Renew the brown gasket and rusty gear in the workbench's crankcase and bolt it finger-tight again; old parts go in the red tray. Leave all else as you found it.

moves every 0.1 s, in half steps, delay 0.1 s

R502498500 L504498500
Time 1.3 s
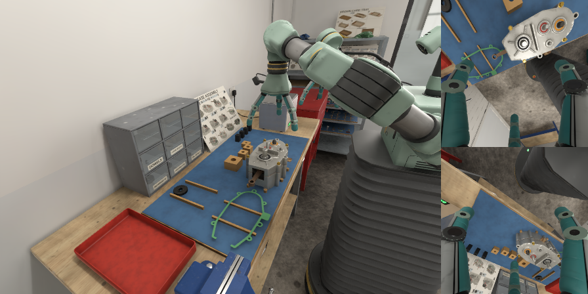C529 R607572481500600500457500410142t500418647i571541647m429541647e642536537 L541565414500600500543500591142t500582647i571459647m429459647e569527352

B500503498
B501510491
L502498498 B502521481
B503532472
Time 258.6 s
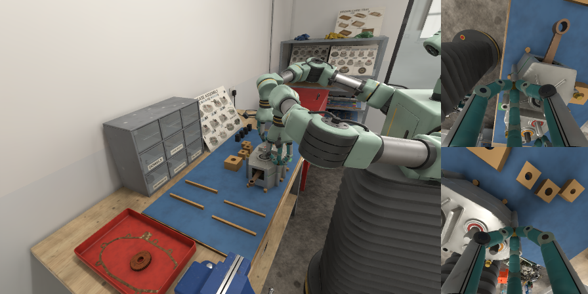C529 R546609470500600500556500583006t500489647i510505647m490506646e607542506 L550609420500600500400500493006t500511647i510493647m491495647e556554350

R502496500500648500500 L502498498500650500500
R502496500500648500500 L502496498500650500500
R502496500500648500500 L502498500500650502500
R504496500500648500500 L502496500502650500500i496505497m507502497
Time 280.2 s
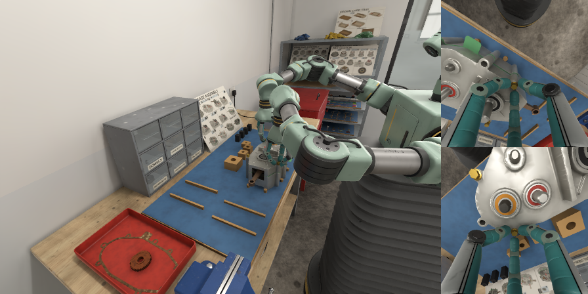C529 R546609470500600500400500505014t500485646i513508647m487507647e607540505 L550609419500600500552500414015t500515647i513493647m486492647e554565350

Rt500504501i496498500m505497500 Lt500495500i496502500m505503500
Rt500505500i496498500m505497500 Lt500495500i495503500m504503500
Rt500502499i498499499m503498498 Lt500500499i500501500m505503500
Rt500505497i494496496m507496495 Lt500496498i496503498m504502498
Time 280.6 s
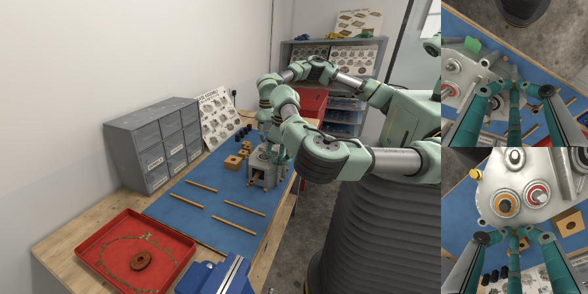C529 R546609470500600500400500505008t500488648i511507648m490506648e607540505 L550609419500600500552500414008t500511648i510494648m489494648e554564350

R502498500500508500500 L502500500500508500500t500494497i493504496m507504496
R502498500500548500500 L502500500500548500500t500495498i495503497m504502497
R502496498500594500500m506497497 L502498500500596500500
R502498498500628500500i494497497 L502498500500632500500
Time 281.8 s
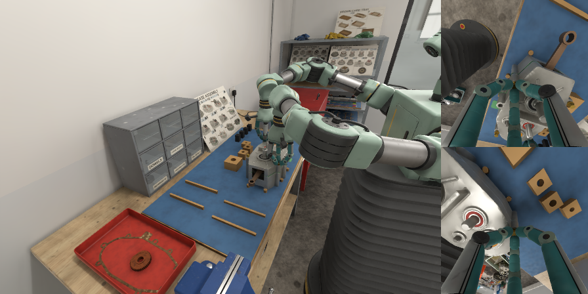C529 R546609470500600500538500593006t500488646i510505645m491505647e607542506 L550609419500600500401500485006t500511647i510494647m491494647e556553349

R502498500500646500500 L502498500500648502500
R502498500500646500500 L502498500500648502500
R502498500500644500500 L502498500500648500500
R502498502500644500500 L502498500500648500500
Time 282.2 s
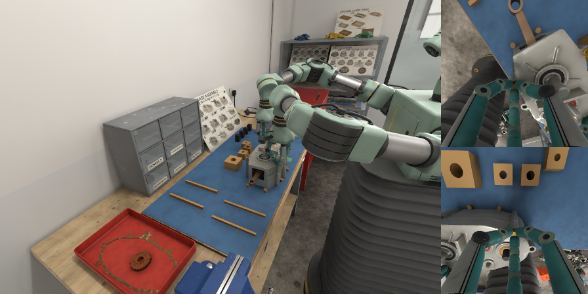C529 R546609470500600500595500532006t500488646i509506645m491505647e607543506 L550609420500600500425500566006t500511647i510494647m490494647e557549349

R502498502500644500500 L500498500500648500500
R502498502500646500500 L502498500502648500500
R502498500502644500500 L502498500500648500500
R502498502502644498500 L502498500500648500500
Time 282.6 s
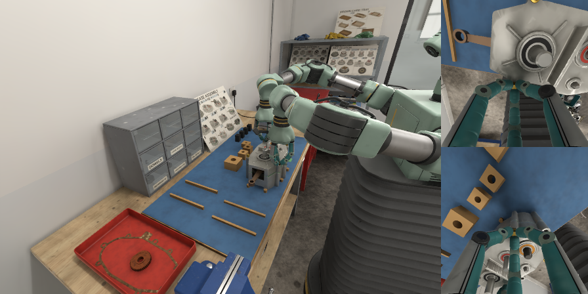C529 R546609470500600499591500459006t500489646i509506645m491506647e607545507 L550609420500600500492500600006t500511647i509494647m490494647e558546350

R502498500500644498500 L502498500500648500500
R502498502500646500500 L500498500500648500500
R502498502500646500500 L502498500500648500500
R502498500500644500500 L502498500500650500500
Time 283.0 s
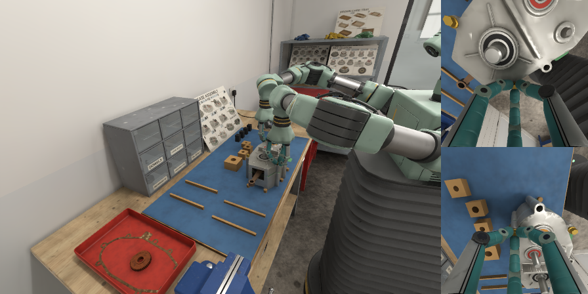C529 R546609470500600500529500404006t500489646i509506645m491506647e606546507 L550609419500600500571500570006t500511647i509494647m490495647e559543350

R502498500500644500500 L502498500500650500500
R502498500500644500500i497498499m506494496 L502498500500648500500
R504498500500644498500 L500498500502648500500
R504498500500644498500 L500498500500648500500
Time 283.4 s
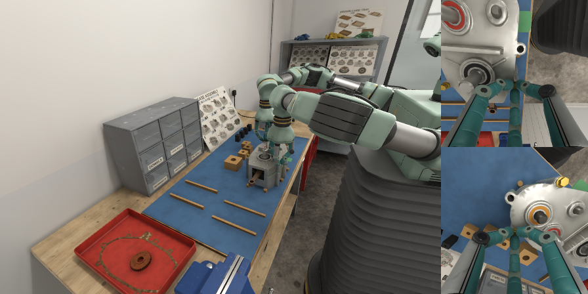C529 R546609470500600500447500415006t500489646i510506646m491505646e606548508 L550609419500600500599500490006t500511647i509495647m490495647e560541350

R504498500500636498500 L500498500500640500500
R504498500500598500500 L502498500500600500500t500494497i495503497m506501498
R502498500500552500500
L502498500500516500500
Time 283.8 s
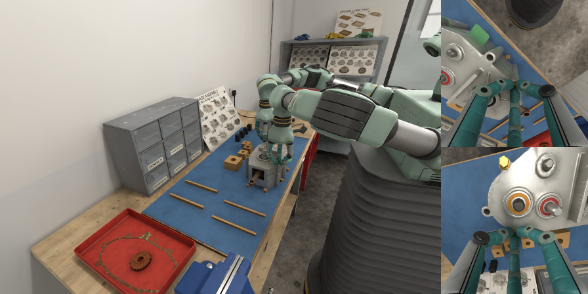C529 R546609470500600499404500471006t500489646i510506646m491505646e606550508 L550609419500600500567500426006t500511647i510495647m491495646e560539351

hold
hold
R504498500500492500500t500503499i496499499m504497498 L502498500500492500500t500496498i496503498m503502498
R504498500500478500500t500501500i499500500m501499500 L502498500500478500500t500499499i499501499m501501499
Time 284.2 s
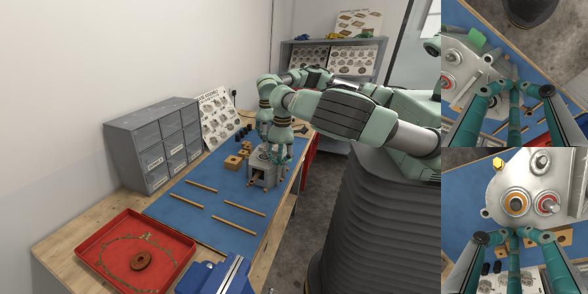C529 R546609470500600499403500474006t500489646i510506646m491505646e606550508 L550609419500600500564500423006t500511647i510495647m491494647e560539351

R504498500500438500500t500499500i501500500m499500500 L502498500500438500500t500501500i501500500m499500500
R502498500500400502500t500498500i502501500m498501500 L502498500500398500500t500502500i502498500m498499500
R502500498500370502500t500496500i503501500m497502500 L502498500500366500500t500503500i503498500m497498500
R502498498500360502500t500495500i504502500m496502500 L502498500500356500500t500504500i504497500m496497500
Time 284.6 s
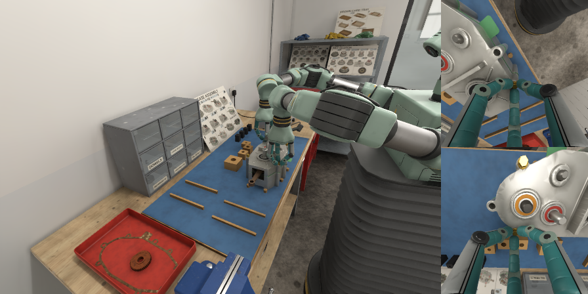C529 R546609470500600499420500440009t500487646i512507647m490505646e606549508 L550609419500600500589500454010t500514647i511494647m489494647e560540351

R504498500500358500500t500495500i505502500m495503500 L502498500500354500500t500506499i504497500m495497500
R504496500500358500500i504502500 L504498498500354500500t500504499
R502498500500358500500i501501500m497502500 L504498498500354500500t500502500e492520502
R502496498500358500500 L504496498500354502500
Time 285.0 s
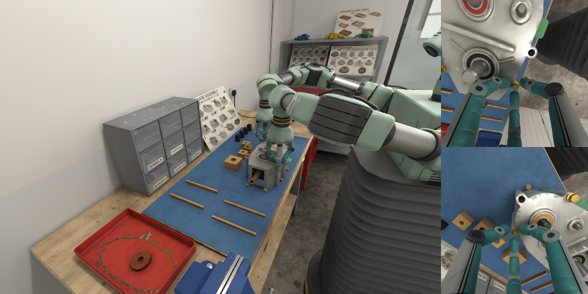C529 R546609471500600500492500400020t500482646i516509647m485508646e606547508 L550609420500600500593500537020t500519646i515491647m485491646e559542350

R502496498500358502500 L502498500500354500500
R502496498500358502500 L502498498500354500500
R504498500500356502500 L502498498500354500500
R502498500500356500500 L502496498500354500500
